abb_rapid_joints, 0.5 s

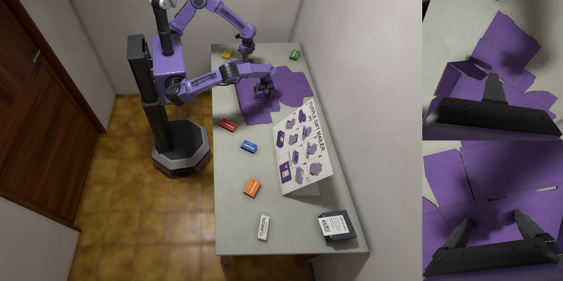R joints 119 6 31 70 -16 -69 -37, 598 -121 15, 0 0 -100, -100 4 0, 94. L joints 143 4 22 90 0 -68 -24, 534 130 108, 0 0 -100, 94 35 0, 0. Torso joints 618. Base. Camera 113 -1143 1193, 7 53 -85, 99 -16 -1
T_ROB_R: MoveAbsJ [119.2,6.0,30.8,70.1,-15.7,-69.4,-37.4], vmax, fine, tool0;
T_ROB_R: g_MoveTo 93.5;
T_ROB_L: MoveAbsJ [143.3,3.7,22.1,89.8,0.1,-68.1,-24.5], vmax, fine, tool0;
T_ROB_L: g_MoveTo 0.0;
Set_torso [618.4];
Set_base [0.0,0.0,0.0];

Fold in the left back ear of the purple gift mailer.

T_ROB_R: MoveAbsJ [117.7,5.8,30.5,70.1,-16.8,-67.5,-38.1], vmax, fine, tool0;
T_ROB_R: g_MoveTo 94.0;
T_ROB_L: MoveAbsJ [133.8,-0.4,15.9,71.2,9.2,-75.9,-7.3], vmax, fine, tool0;
Set_torso [617.4];
Set_base [-0.1,0.0,0.0];
